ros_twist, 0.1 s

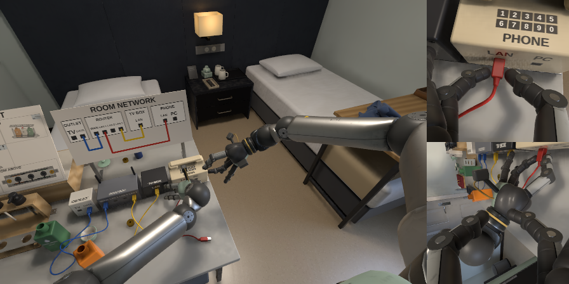R 576 -167 986, 9 86 -50, 10 -50 -86, 21, tips 0 -20 144, 23 102 129, 0 19 147, -23 103 129. L 641 -82 832, 70 6 -71, 6 -100 -3, 17, tips 0 18 144, 23 -81 144, 0 -17 146, -23 -89 140. Base. Camera 134 -30 1541, 70 -24 -68, -33 -95 0

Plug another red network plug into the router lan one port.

right_twist: {linear: {x: -0.040, y: 0.017, z: -0.033}, angular: {x: -0.07, y: 0.29, z: -0.32}}
right_gripper: {position: 0.021}
right_thumb: {thumb_x: 0.000, thumb_y: 0.000, thumb_z: 0.000}
right_index: {index_x: 0.000, index_y: 0.000, index_z: 0.000}
right_middle: {middle_x: 0.000, middle_y: 0.000, middle_z: 0.000}
right_ring: {ring_x: 0.000, ring_y: 0.000, ring_z: 0.000}
left_twist: {linear: {x: -0.063, y: 0.010, z: 0.082}, angular: {x: 0.00, y: 0.00, z: 0.00}}
left_gripper: {position: 0.020}
left_thumb: {thumb_x: 0.000, thumb_y: 0.010, thumb_z: 0.003}
left_index: {index_x: 0.000, index_y: -0.020, index_z: -0.017}
left_middle: {middle_x: 0.000, middle_y: 0.000, middle_z: 0.000}
left_ring: {ring_x: 0.000, ring_y: -0.016, ring_z: -0.015}
cmd_vel: {linear: {x: 0.000, y: 0.000}, angular: {z: 0.00}}
